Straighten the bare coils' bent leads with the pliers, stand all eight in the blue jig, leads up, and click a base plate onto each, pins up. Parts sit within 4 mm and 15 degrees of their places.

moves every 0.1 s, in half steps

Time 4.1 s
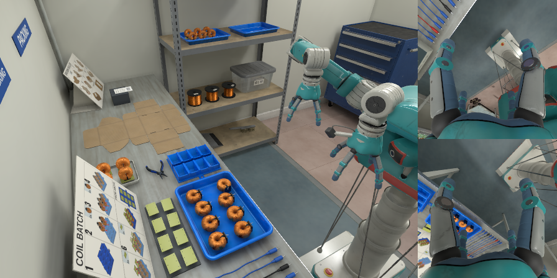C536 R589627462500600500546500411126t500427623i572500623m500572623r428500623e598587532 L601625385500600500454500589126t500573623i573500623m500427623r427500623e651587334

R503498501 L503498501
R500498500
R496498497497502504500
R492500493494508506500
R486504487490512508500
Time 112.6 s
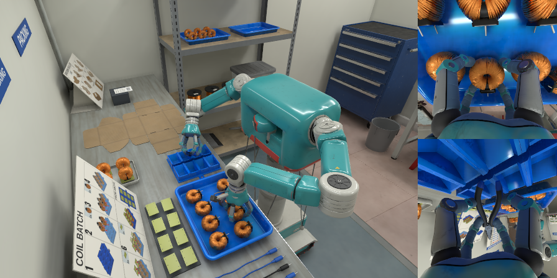C536 R476679473494570429558445440041t500468622i538500622m500522621r481500621e476681571 L522695403500600499408500540055t500535623i536500623m500466623r467500623e585633368

Rt499510497i478514494m490469478r536506467 Li473504490m503525491r524504491
Rt499510497i478514494m490469478r536506467 Li473504490m503525491r524504491
Rt499510497i478514494m490469479r536506468 Li473504490m503525491r524504491
Rt499510497i478514494m490469479r536506468 Li473504490m503525491r524504491
Rt499510497i478514494m490469478r536506467 L503498501t500490498i485502497m502513497r513502497
Rt499510497i478514494m490469478r536506467 Lt500499500i499500500m500501500r501500500e500494500
Rt499510497i478514494m490469478r536506467 Lt500502500i501500500m500499500r499500500
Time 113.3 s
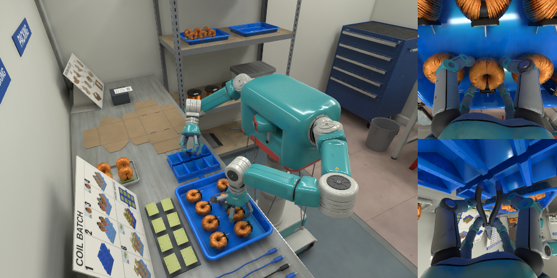C536 R476680473494570429558445440041t500468622i538500622m500522621r481500621e476681571 L522696403499600499408500540057t500535623i537500623m500465623r466500623e585633368

Rt499510497i478514494m490469479r536506468 Lt500503500i502500500m500498500r498500500
Rt499510497i478514494m490469479r536506468 Lt500503500i503500500m500497500r497500500
Rt499510497i478514494m490469478r536506467 Lt500504500i504500500m500495500r494500500
Rt499510497i478514494m490469478r536506467 Li504500500m500496500
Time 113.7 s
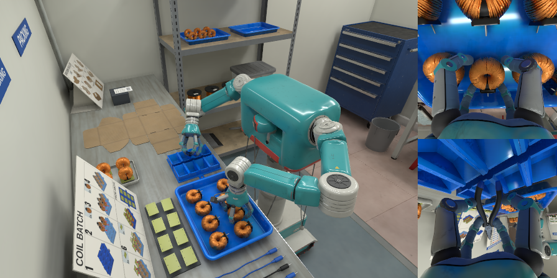C536 R476679473494570429558445440041t500468622i538500622m500522621r481500621e476681571 L522696403500600499408500540066t500540623i541500623m500461623r462500623e585633368

Rt499510497i478514494m490469478r536506467 Li501500500
Rt499510497i478514494m490469479r536506468
Rt499510497i478514494m490469479r536506468
Rt499510497i478514494m490469478r536506467
Rt499510497i478514494m490469478r536506467
Rt499510497i478514494m490469478r536506467 L500484500
Rt499510497i478514494m490469478r536506467 L500464500
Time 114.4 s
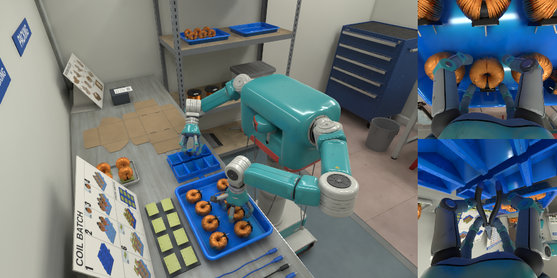C536 R476679473494570429558445440041t500468622i538500622m500522621r481500621e476681571 L522695403500600499408500540068t500541623i541500623m500459623r459500623e585633368

Rt499510497i478514494m490469478r536506467 L494442501
Rt499510497i478514494m490469478r536506467 L484424504500498500500
Rt499510497i478514494m490469478r536506467 L461430508
Rt499510497i478514494m490469478r536506467 L430458514
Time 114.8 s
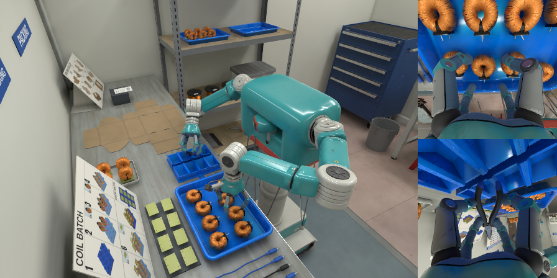C536 R476679473494570429558445440041t500468622i538500622m500522621r481500621e476681571 L516681404500600499408500539068t500541623i541500623m500459623r459500623e582627369

Rt499510497i478514494m490469478r536506467 L414484518
Rt499510497i478514494m490469478r536506467 L410494520
Rt499510497i478514494m490469478r536506467 L420494517500502500500
Rt499510497i478514494m490469478r536506467 L433494514
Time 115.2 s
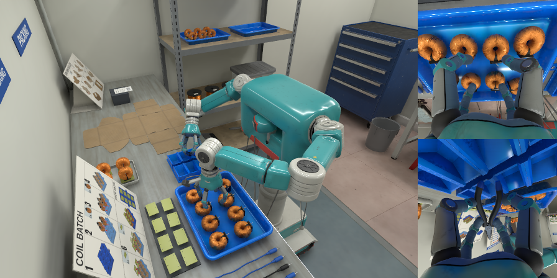C536 R476679473494570429558445440041t500468622i538500622m500522621r481500621e476681571 L499680408500600500408500539068t500541623i541500623m500459623r459500623e565628378

Rt499510497i478514494m490469478r536506467 L451496511
Rt499510497i478514494m490469478r536506467 L470496508
Rt499510497i478514494m490469478r536506467 L484496504
Rt499510497i478514494m490469478r536506467
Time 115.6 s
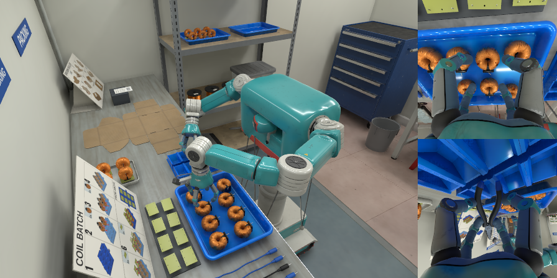C536 R476679473494570429558445440041t500468622i538500622m500522621r481500621e476681571 L491680409500600500408500540068t500541623i541500623m500459623r459500623e559629382

Rt499510497i478514494m490469478r536506467 L500498500
Rt499510497i478514494m490469478r536506467
Rt499510497i478514494m490469478r536506467
Rt499510497i478514494m490469478r536506467
Rt499510497i478514494m490469478r536506467
Rt499510497i478514494m490469478r536506467
Rt499510497i478514494m490469478r536506467
Rt499510497i478514494m490469478r536506467
Rt499510497i478514494m490469478r536506467
Rt499510497i478514494m490469478r536506467 L501510502500498500500
Rt499510497i478514494m490469478r536506467 L504534503
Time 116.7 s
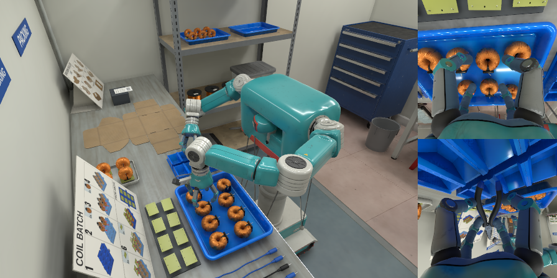C536 R476679473494570429558445440041t500468622i538500622m500522621r481500621e476681571 L491680409500600500408500540068t500541623i541500623m500459623r459500623e559629382

Rt499510497i478514494m490469478r536506467 L504554503500498500500
Rt499510497i478514494m490469478r536506467 L504560503
Rt499510497i478514494m490469478r536506467 L504552503501498502500
Rt499510497i478514494m490469478r536506467 L504538503
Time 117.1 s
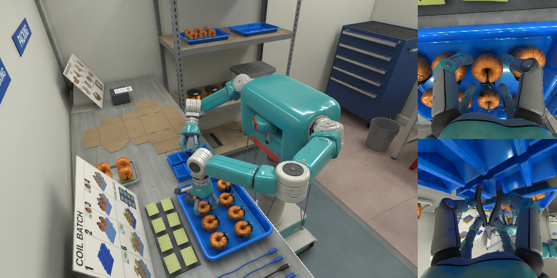C536 R476680473494570429558445440041t500468622i538500622m500522621r481500621e476681571 L491692410500600500408500538068t500541623i541500623m500459623r459500623e559635382

Rt499510497i478514494m490469478r536506467 L503520501
Rt499510497i478514494m490469478r536506467 L501506502
Rt499510497i478514494m490469478r536506467
Rt499510497i478514494m490469478r536506467
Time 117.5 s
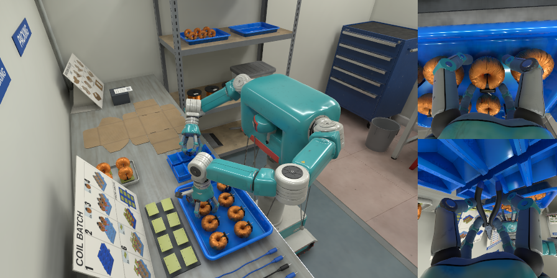C536 R476679473494570429558445440041t500468622i538500622m500522621r481500621e476681571 L491696410500600500407500538068t500541623i541500623m500459623r459500623e559637382

Rt499510497i478514494m490469478r536506467
Rt499510497i478514494m490469478r536506467 Lt500495500i495500500m500505500r505500500
Rt499510497i478514494m490469478r536506467
Rt499510497i478514494m490469478r536506467 Lt500495500i495500500m500505500
Rt499510497i478514494m490469478r536506467 Lt500499500i501500500m500505500r505500500
Rt499510497i478514494m490469478r536506467 Li501500500m500505500r505500500
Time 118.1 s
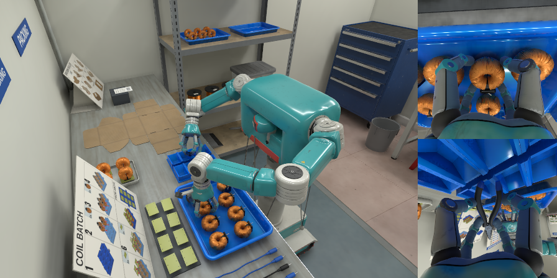C536 R476679473494570429558445440041t500468622i538500622m500522621r481500621e476681571 L491696410500600500407500538059t500538623i539500623m500465623r465500623e559637382

Rt499510497i478514494m490469478r536506467 Lt500501500m500501500r505500500
Rt499510497i478514494m490469478r536506467 Lt500496499i495500499m500505499r504500499
Rt499510497i478514494m490469478r536506467 Lt500488497i484500497m500515496r514500496
Rt499510497i478514494m490469478r536506467 Lt500481494i474500492m500525491r523500491
Rt499510497i478514494m490469478r536506467 Lt500480493i472500490m500527489r525500490
Rt499510497i478514494m490469478r536506467 Lt500481494i473500491
Rt499510497i478514494m490469478r536506467 Lm500526490
Rt499510497i478514494m490469478r536506467
Rt499510497i478514494m490469478r536506467
Rt499510497i478514494m490469478r536506467
Rt499510497i478514494m490469478r536506467
Rt499510497i478514494m490469478r536506467
Rt499510497i478514494m490469478r536506467 L500494500
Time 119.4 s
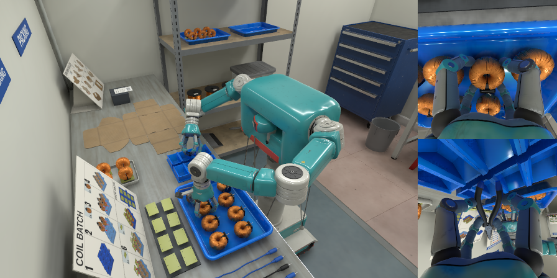C536 R476679473494570429558445440041t500468622i538500622m500522621r481500621e476681571 L491696410500600500407500538055t500535623i537500623m500466623r467500622e559637382

Rt499510497i478514494m490469478r536506467
Rt499510497i478514494m490469478r536506467 L501494502
Rt499510497i478514494m490469478r536506467
Rt499510497i478514494m490469478r536506467
Rt499510497i478514494m490469478r536506467 L501490502
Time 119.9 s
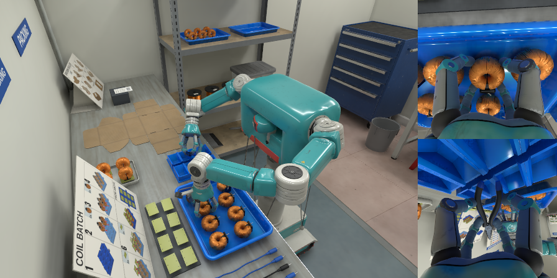C536 R476679473494570429558445440041t500468622i538500622m500522621r481500621e476681571 L491696410500600500407500538055t500535623i537500623m500466623r467500622e559637382

Rt499510497i478514494m490469478r536506467 L501470502
Rt499510497i478514494m490469478r536506467 L501444502500498500500
Rt499510497i478514494m490469478r536506467 L496418509504488498500
Rt499510497i478514494m490469478r536506467 L487408521506478494500e482450521
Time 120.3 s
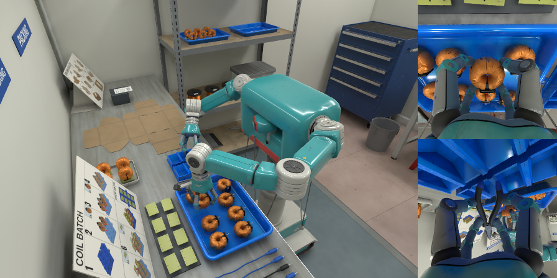C536 R476679473494570429558445440041t500468622i538500622m500522621r481500621e476681571 L490684411501600502405500532055t500535623i537500623m500466623r467500622e558632382

Rt499510497i478514494m490469478r536506467 L477424538510464492500e472462532
Rt499510497i478514494m490469478r536506467 L472452548513452491500
Rt499510497i478514494m490469478r536506467 L469468551514446488500
Rt499510497i478514494m490469478r536506467 L469468551514444488500
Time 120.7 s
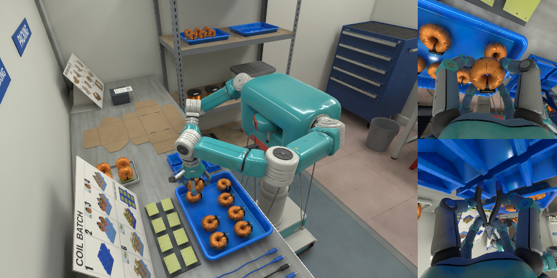C536 R476680473494570429558445440041t500468622i538500622m500522621r481500621e476681571 L484674421506599513400507498055t500535623i537500623m500466623r467500622e551627390

Rt499510497i478514494m490469478r536506467 L468464554515444490500
Rt499510497i478514494m490469478r536506467 L469466551516444491500
Rt499510497i478514494m490469478r536506467 L471468550515446490500
Rt499510497i478514494m490469478r536506467 L472470548513448491500
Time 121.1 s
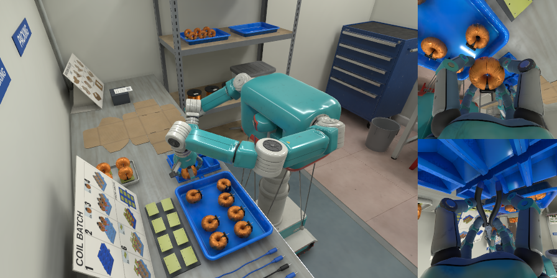C536 R476679473494570429558445440041t500468622i538500622m500522621r481500621e476681571 L477668432506596526410517460055t500535623i537500623m500466623r467500622e544626398

Rt499510497i478514494m490469478r536506467 L476472543511456491500
Rt499510497i478514494m490469478r536506467 L481476536510464492500
Rt499510497i478514494m490469478r536506467 L487482526507474496500
Rt499510497i478514494m490469478r536506467 L493488516504482498500
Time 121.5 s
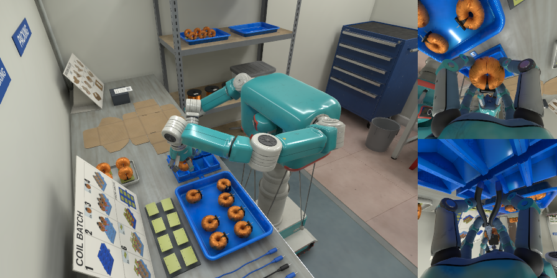C536 R476679473494570429558445440041t500468622i538500622m500522621r481500621e476681571 L473664439503594534423524440055t500535623i537500623m500466623r467500622e541625403

Rt499510497i478514494m490469478r536506467 L497490506
Rt499510497i478514494m490469478r536506467 L501494502502498499500
Rt499510497i478514494m490469478r536506467
Rt499510497i478514494m490469478r536506467 L503496501
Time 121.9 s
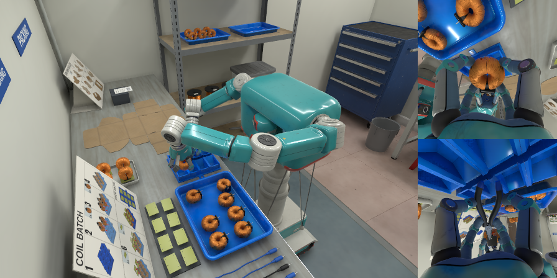C536 R476679473494570429558445440041t500468622i538500622m500522621r481500621e476681571 L473664440503594535425525439055t500535623i537500623m500466623r468500622e541625404

Rt499510497i478514494m490469478r536506467
Rt499510497i478514494m490469478r536506467
Rt499510497i478514494m490469478r536506467
Rt499510497i478514494m490469478r536506467
Rt499510497i478514494m490469478r536506467
Rt499510497i478514494m490469478r536506467
R501494497t499510497i478514494m490469478r536506467
R493482483500496500500t499510497i478514494m490469478r536506467
R486470467499494498500t499510497i478514494m490469478r536506467
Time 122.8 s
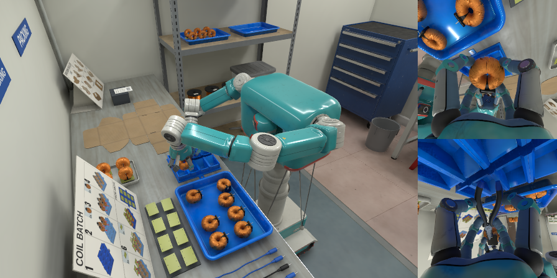C536 R475677470495570429558444441041t500468622i538500622m500522621r481500621e476680569 L473664440503594535425525439055t500535623i537500623m500466623r468500622e541625404

R480458452501494497500t499510497i478514494m490469478r536506467 Li473501491m501526490r524501491
R482454446502496499500t499510497i478514494m490469478r536506467 Li473501491m501526490r524501491
R492458452t499510497i478514494m490469478r536506467 Li473501491m501526490r524501491
R502468467t499510497i478514494m490469478r536506467 Li473501491m501526490r524501491
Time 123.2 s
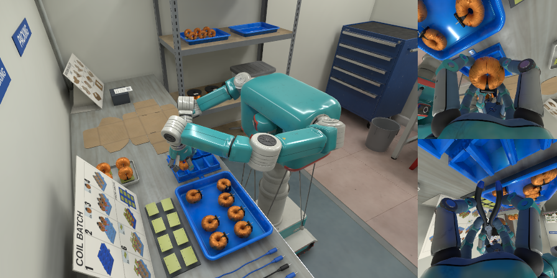C536 R472669460498571430559444442041t500468622i538500622m500522621r481500621e472673558 L473664440503594535425525439055t500535623i537500623m500466623r468500622e541625404

R511480483t499510497i478514494m490469478r536506467 Li473501491m501526490r524501491
R518490495t499510497i478514494m490469478r536506467 Li473501491m501526490r524501491
R519496501t499510497i478514494m490469478r536506467 Li473501490m501526489r524501491
R519496501t499510497i478514494m490467476r536506467 Li472501490m501527489r523501491
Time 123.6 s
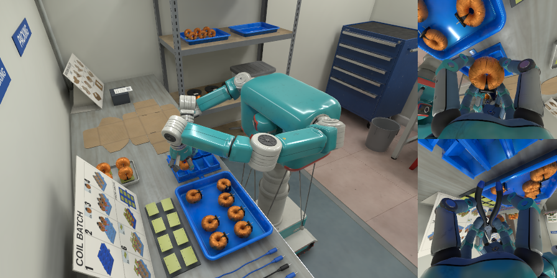C536 R474668458497571430558444441041t500468622i538500622m500522621r481500621e472671555 L473664440503594535424525440055t500535623i537500623m500466623r468500622e541625404

R514496501498496501500t499510497i478514494m491466475r536506467 Li472501490m502527489r523501491
Rt499510497i478514494m491466475r536506468 Li472501490m502527489r523501491
Rt499510497i478514494m490467476r536506468 Li472501490m502527489r523501491
Rt499510497i478514494m490467477r536506468 Li472501490m502527489r523501491
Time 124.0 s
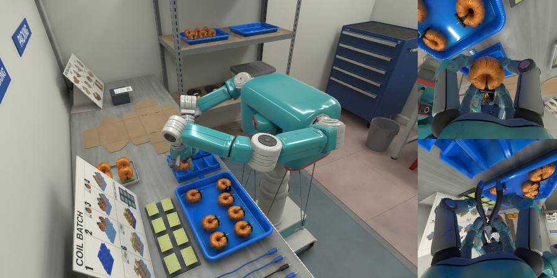C536 R474668458497571429559444442041t500467622i538500622m500522621r481500621e472672555 L473664440503594535424525440055t500535623i537500623m500466623r468500622e541625403

Rt499510497i478514494m490467476r536506467 Li472501490m502527489r523501491
Rt499510497i478514494m490467476r536506467 Li472501490m502527489r523501491
Rt499511497i478514494m490467476r536506467 Li472501490m502527489r523501491
Rt499511497i478514494m490467476r536506467 Li472501490m502527489r523501491
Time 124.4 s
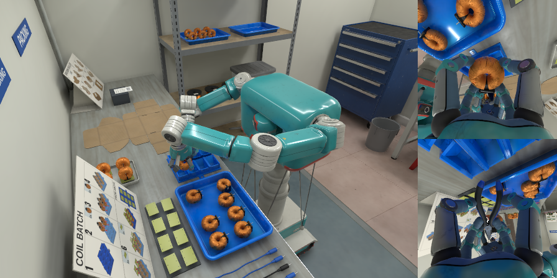C536 R474668458497571429559444442041t500467622i538500622m500522621r481500621e472672555 L473664440503594535424525440055t500535623i537500623m500466623r468500622e541625403

Rt499511497i478514494m490467476r536506467 Li472501490m502527489r523501491
Rt499511496i478514494m490467476r537506467 Li472501490m502527489r523501491
Rt499511496i478514494m490467476r537506467 Li472501490m502527489r523501491
R509496500501496502500t499511496i478514494m490467476r537506467 Li472501490m502527490r523501492
R510496501t499510497i478514494m490467477r536506468 Li472501490m503527490r523501492
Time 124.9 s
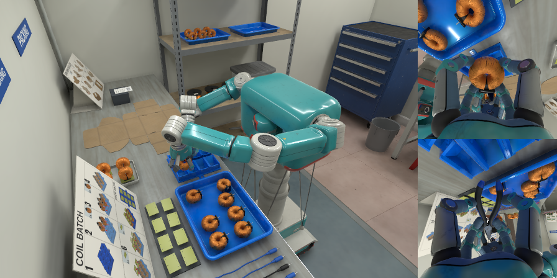C536 R475668458497571430559444442041t500468622i538500622m500522621r481500621e472672555 L473664440503594535424525440055t500535623i537500623m500466623r468500622e541625403

Rt499510497i478514494m490467477r536506467 Li472501490m503527490r523501492
R507496501499496503500t499510497i478514494m490467476r537506467 Li472501490m503527490r523501492
Rt499510497i478514494m490467476r537506467 Li472501490m503527490r523501492
Rt499510497i478514494m490467476r537506467 Li472501490m503527490r523501492
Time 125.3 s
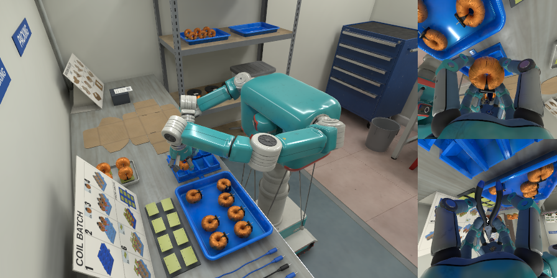C536 R475668459498571430560444442041t500468622i538500622m500522621r481500621e472671555 L473664440503594535424525440055t500535623i537500623m500466623r468500622e541625403

Rt499510497i478514494m490468477r537506467 Li472501490m503527490r523501492
Rt499510497i478514494m490468477r537506467 Li472501490m503527490r523501492
Rt499510497i478514494m490467476r537506467 Li472501490m503527490r523501492
Rt499510497i478514494m490467476r537506467 Li472501490m503527490r523501492
Rt499510497i478514494m490467477r537506467 Li472501490m503527490r523501492
Rt499510497i478514494m490468477r537506467 Li472501490m503527490r523501492
R505496502t499511497i478514494m490467477r537506467 Li472501490m503527490r523501492
R494498501t499511497i478514494m490467476r537506467 Li472501490m503527490r523501492
R483504507t499511497i478514494m490468477r537506467 Li472501490m504527490r523501492
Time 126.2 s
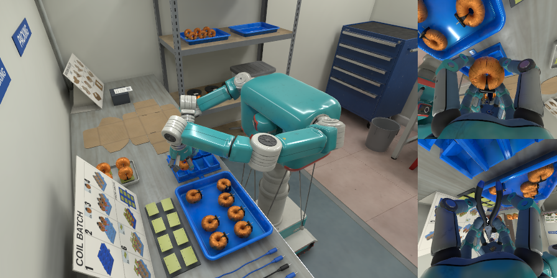C536 R474668458498571430560444442041t500467622i538500622m500522621r481500621e472671555 L473664440503594535424525439055t500535623i537500623m500466623r468500622e541625404

R490520528t499511496i478514494m490469479r537505467 Li472501490m504526490r523501492
R506534552501500502500t499511496i478514494m490469479r537505467 L504496498498502501500i472501490m504526489r524501491
R520540557499502503500t499511496i478514494m490469479r537505467 L510500490495512503500i472501490m504526489r524501491
R526538552499504503500t499510497i478514494m490469479r536505467 L519508476492526507500i472501490m504526490r523501492
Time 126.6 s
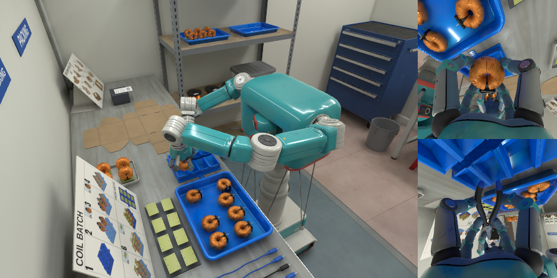C536 R474675467497571429560445442041t500468622i538500622m500522621r481500621e474677564 L473665439503594533422523442055t500535623i537500623m500466623r468500622e542625403

R523528538t499510497i478514494m490469479r537505467 L526516460489540509500i472501490m504526490r523501492
R515516524500502500500t499510497i478514494m490469479r537505467 L530522451487550509500i472501490m504526490r523501492
R507506512t499511497i478514494m490469479r537505467 L534524449485554510500i472501490m504526490r523501492
Rt499511497i478514494m490469479r537505467 L536524450485556510500i472501490m504526490r523501492
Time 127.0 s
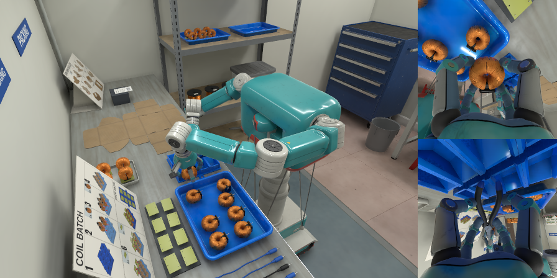C536 R477680473495571429560445441041t500468622i538500622m500522621r481500621e476681571 L479670429506597522406513470055t500535623i537500623m500466623r468500623e545626397

R503496501t499511497i478514494m490469479r537505467 L535524448484556513500i472501490m504526490r523501492
Rt499511497i478514494m490469479r537505467 L535524448484556513500i472501490m504526490r523501492
Rt499511497i478514494m490469479r537505467 L535524448485556510500i472501490m504526490r523501492
Rt499511496i478514494m490469479r537505467 L535526451485554510500i472501490m504526490r523501492
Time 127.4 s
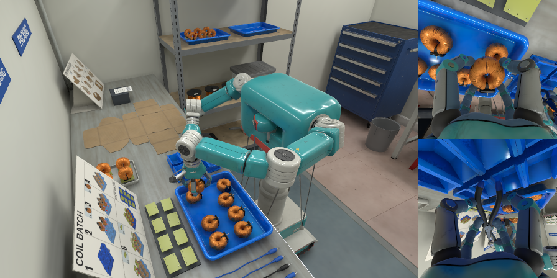C536 R478680473496571429560445441041t500468622i538500622m500522621r481500621e476681571 L486676417504600509401503510055t500535623i537500623m500466623r468500623e553628388

Rt499511496i478514494m490469479r537505467 L530542456487548509500i472501490m504526490r523501492
Rt499511496i478514494m490469479r537505467 L525560466489538509500i472501490m504526490r523501492
Rt499510497i478514494m490469479r537505467 L514566481494522506500i472501490m504526490r523501492
Rt499510497i478514494m490469479r537505467 L506558494i472501490m504526490r523501492
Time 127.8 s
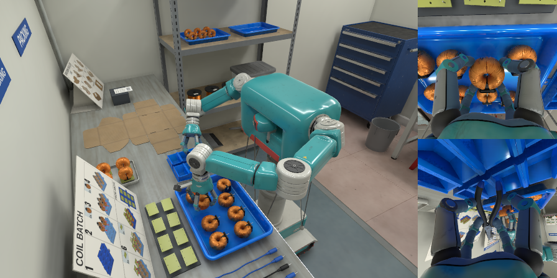C536 R478680472496571429560445441041t500468622i538500622m500522621r481500621e476681571 L491689410499600501407499537055t500535623i537500623m500466623r468500623e559633382

Rt499510497i478514494m490469479r537505467 L501540502i472501490m504526490r523501492
Rt499511497i478514494m490469479r537505467 L502524504i472501490m504526490r523501492
Rt499511497i478514494m490469479r537505467 L502508504i472501490m504526490r523501492
Rt499511497i478514494m490469479r537505467 Li472501490m504526490r523501492
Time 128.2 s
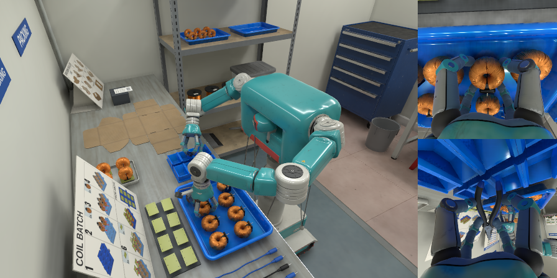C536 R478680473496571429560445441041t500468622i538500622m500522621r481500621e476681571 L491696410499600501407499537055t500535623i537500623m500466623r468500623e559637382

Rt499511497i478514494m490469479r537505467 Li472501490m504526490r523501492
Rt499511496i478514494m490469479r537505467 Li472501490m504526490r523501492
Rt499511496i478514494m490469479r537505467 Li472501490m504526490r523501492
Rt499511496i478514494m490469479r537505467 Li472501490m504526490r523501492
R501498502t499511497i478514494m490469479r537505467 Li472501490m504526490r523501492
Rt499510497i478514494m490469479r537505467 Li472501490m504526490r523501492
Rt499510497i478514494m490469479r537505467 Li472501490m504526490r523501492
Rt499511497i478514494m490469479r537505467 Li472501490m504526490r523501492
Rt499511497i478514494m490469479r537505467 Li472501490m504526490r523501492
Rt499511497i478514494m490469479r537505467 Li472501490m504526490r523501492
Rt499511496i478514494m490469479r537505467 L502498499t500491498i485501496m502514496r512501497
Rt499511496i478514494m490469479r537505467 Lt500499500i499500500m500501500r501500500
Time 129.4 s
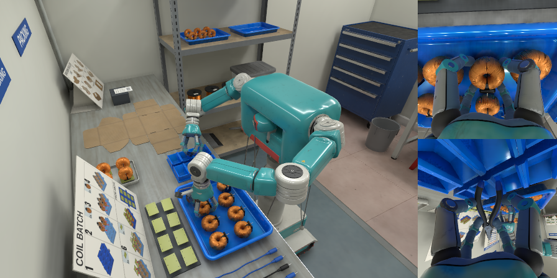C536 R477680473496571429560445441041t500468622i538500622m500522621r481500621e476681571 L491696410499600501407499537055t500535623i537500623m500466623r468500623e559637382

Rt499511496i478514494m490469479r537505467 Lt500501500i501500500m500499500r499500500
Rt499511497i478514494m490469479r537505467 Lt500502500i503500500m500497500r498500500
Rt499510497i478514494m490469479r537505467 Lt500503500i503500500m500497500r497500500
Rt499510497i478514494m490469479r537505467 Lt500503500i503500500m500497500r497500500
Rt499511497i478514494m490469479r537505467 Li502500500m500496500r496500500
Rt499511497i478514494m490469479r537505467 Li501500500r495500500
Rt499511497i478514494m490469479r537505467
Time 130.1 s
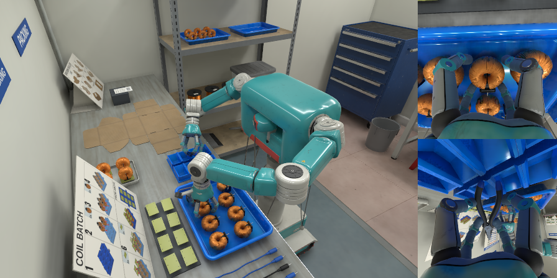C536 R477680473496571429560445441041t500468622i538500622m500522621r481500621e476681571 L491696410499600501407499537067t500540623i542500623m500460623r461500623e559637382

Rt499511496i478514494m490469479r537505467
Rt499511496i478514494m490469479r537505467 L501496502t500501500m500499500
Rt499511496i478514494m490469479r537505467
Rt499511497i478514494m490469479r537505467 L501482502
Rt499510497i478514494m490469479r537505467 L503458501
Rt499510497i478514494m490469479r537505467 L505436504499506498500
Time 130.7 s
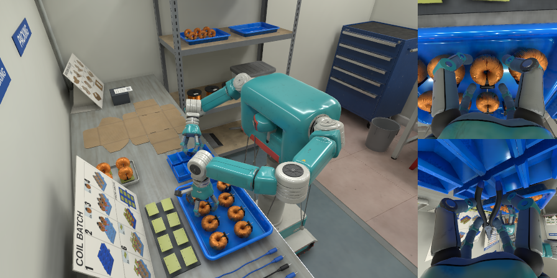C536 R477680473496571429560445441041t500468622i538500622m500522621r481500621e476681571 L491692410499600501407499537068t500541623i542500623m500459623r459500623e559635382

Rt499511497i478514494m490469479r537505467 L508424510499514498500
Rt499511497i478514494m490469479r537505467 L513436516500522500500
Rt499511497i478514494m490469479r537505467 L517464523500532500500
Rt499511496i478514494m490469479r537505467 L519490526500536500500
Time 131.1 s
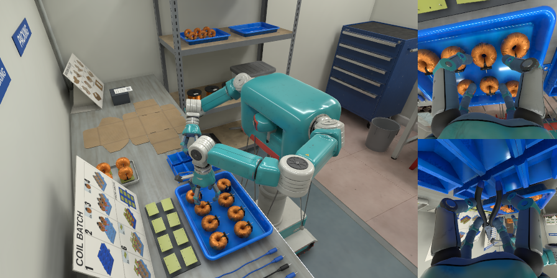C536 R477680473496571429560445441041t500468622i538500622m500522621r481500621e476681571 L493681412500600500412500548068t500541623i542500623m500459623r459500623e560629382

Rt499511496i478514494m490469479r537505467 L518496529500538500500
Rt499511496i478514494m490469479r537505467 L521496530500538500500
Rt499511497i478514494m490469479r537505467 L521496530500538500500
Rt499510497i478514494m490469479r537505467 L520498528500538500500
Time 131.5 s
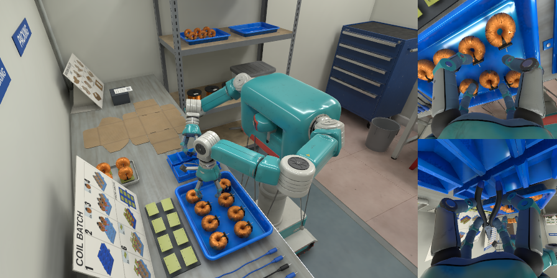C536 R477680473496571429560445441041t500468621i538500622m500522621r481500621e476681571 L497680418500600500429500571068t500541623i542500623m500459623r459500623e560629381

Rt499510497i478514494m490469479r537505467 L520498528500538500500
Rt499511497i478514494m490469480r537505467 L520496528500538500500
Rt499511497i478514494m490469480r537505467 L521496530500538500500
Rt499511497i478514494m490469480r537505467 L521496530500538500500
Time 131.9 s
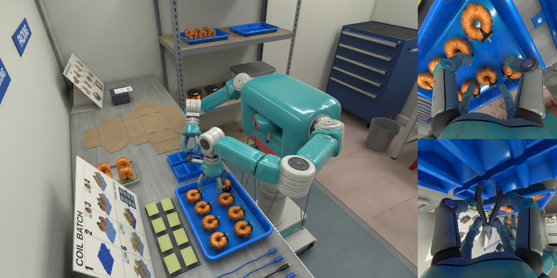C536 R477680473496571429560445441041t500468622i538500622m500522621r481500621e476681571 L501680425500600500455500590068t500541623i542500623m500459623r459500623e560629381

Rt499511497i478514494m490469480r537505467 L520496528500538500500
Rt499511496i478514494m490469479r537505467 L520496528500538500500
Rt499511496i478514494m490469479r537505467 L520496528500538500500
Rt499511496i478514494m490469479r537505467 L520496528500538500500
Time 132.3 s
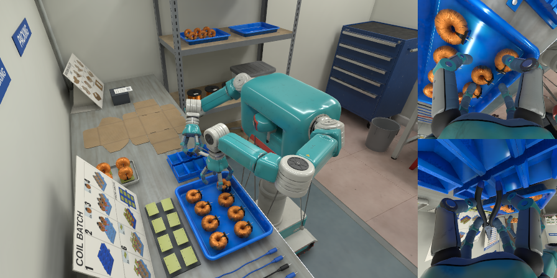C536 R477680473496571429560445441041t500468622i538500622m500522621r481500621e476681571 L505680431499600500483500598068t500541623i542500623m500459623r459500623e559629382

Rt499511497i478514494m490469480r537505467 L520496528502536499500
Rt499510497i478514494m490469479r537505467 L521496530502536499500
Rt499510497i478514494m490469479r537505467 L522496527500536500500
Rt499511497i478514494m490469480r537505467 L518496524498534501500e494494506
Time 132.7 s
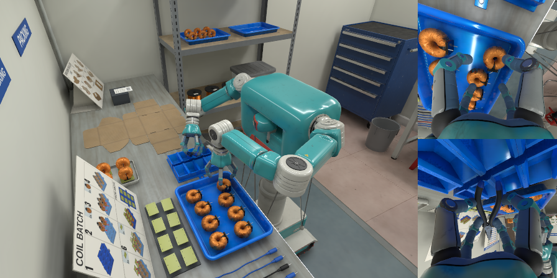C536 R477680473496571429560445441041t500468622i538500622m500522621r481500621e476681571 L510680437500600500510500599068t500541623i542500623m500459623r459500623e558629382

Rt499511497i478514494m490469480r537505467 L514496522500528500500e494494506
Rt499511497i478514494m490469480r537505467 L511498517500520500500
Rt499511497i478514494m490469480r537505467 L509498511500514500500
Rt499511496i478514494m490469479r537505467 L506496506500508500500
